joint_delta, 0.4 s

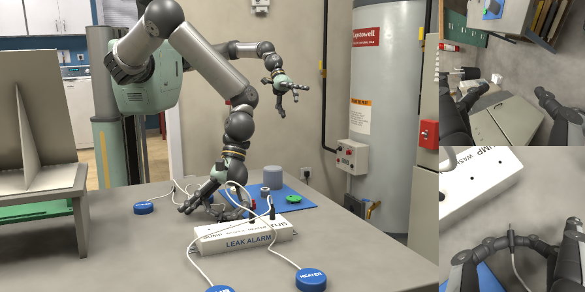R joints -58 138 13 93 -60 5 -49, 465 -577 8, -13 -47 -87, -99 5 13, 6, tips 0 -13 129, 23 94 137, 0 10 130, -23 92 138. L joints 103 60 -101 115 -43 10 103, 573 124 180, 33 -62 -71, -54 50 -68, 80, tips 0 50 145, 23 -103 129, 0 -48 146, -23 -103 129. Torso joints 616. Base. Camera 695 -1408 391, -25 94 -23, 97 25 -4

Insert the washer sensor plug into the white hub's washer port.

R520499496508491505496494t500512493i500490506m500481487r500495504 L500500500500500500500501t500500500i500500500m500500500r500500500 B500500500
